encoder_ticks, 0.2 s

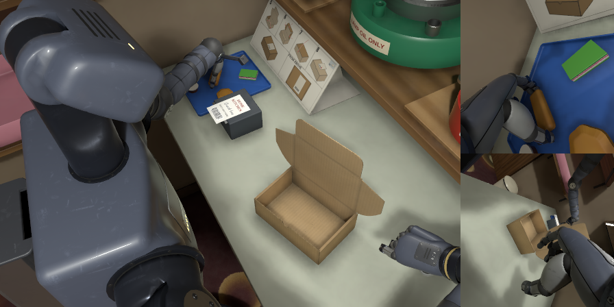R joints 37 26 -29 79 87 -94 -111, 523 -129 177, 24 36 -90, -66 74 12, 47, tips 15 5 124, 15 89 125, 6 44 74, -10 41 66, -22 39 60. L joints 16 37 26 46 -4 -50 23, 400 750 21, -21 12 -97, -51 -86 0, 82, tips 15 3 124, 24 -94 125, 7 -95 125, -10 -41 63, -21 -40 57. Torso joints 827. Base. Camera 124 -419 1064, 15 61 -78, 93 -35 -10
2465,2347,1723,2945,3043,975,785,47,15,5,124,15,89,125,6,44,74,-10,41,66,-22,39,60,2234,2470,2348,2568,2006,1483,2314,82,15,3,124,24,-94,125,7,-95,125,-10,-41,63,-21,-40,57,827,0,0,2048

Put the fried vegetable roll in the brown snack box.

2465,2347,1723,2945,3043,975,785,46,15,5,124,16,89,125,6,44,74,-10,41,65,-21,39,60,2234,2470,2348,2568,2006,1482,2313,77,15,0,125,24,-91,125,7,-94,126,-10,-41,62,-21,-40,57,827,0,0,2048
